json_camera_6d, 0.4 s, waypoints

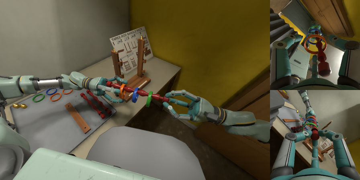R 125 38 374, -93 -29 21, 36 -84 40, 20, tips 0 -18 145, 15 9 146, -16 9 146. L -63 6 438, 96 22 -20, 29 -83 48, 84, tips 0 50 146, 44 -25 147, -43 -25 147. Base. Head 12 48. Camera 552, 0 -67 -75
{"right": {"position": [0.125, 0.038, 0.374], "rotation": [-0.059, -0.449, -0.892, 0.356, -0.844, 0.401], "gripper": 0.020, "thumb": [0.000, -0.018, 0.145], "index": [0.015, 0.009, 0.146], "middle": [-0.016, 0.009, 0.146]}, "left": {"position": [-0.063, 0.006, 0.438], "rotation": [0.063, 0.519, 0.852, 0.288, -0.827, 0.483], "gripper": 0.084, "thumb": [0.000, 0.050, 0.146], "index": [0.044, -0.025, 0.147], "middle": [-0.043, -0.025, 0.147]}, "base": [0.000, 0.000, 0.000], "head": [0.210, 0.838]}

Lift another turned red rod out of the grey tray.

{"right": {"position": [0.125, 0.038, 0.374], "rotation": [-0.063, -0.452, -0.890, 0.355, -0.843, 0.404], "gripper": 0.005, "thumb": [-0.001, -0.002, 0.137], "index": [-0.007, -0.002, 0.132], "middle": [0.003, -0.004, 0.134]}, "left": {"position": [-0.124, -0.009, 0.452], "rotation": [0.064, 0.520, 0.852, 0.286, -0.827, 0.484], "gripper": 0.086, "thumb": [0.000, 0.050, 0.146], "index": [0.045, -0.026, 0.147], "middle": [-0.044, -0.026, 0.147]}, "base": [0.000, 0.000, 0.000], "head": [0.207, 0.838]}
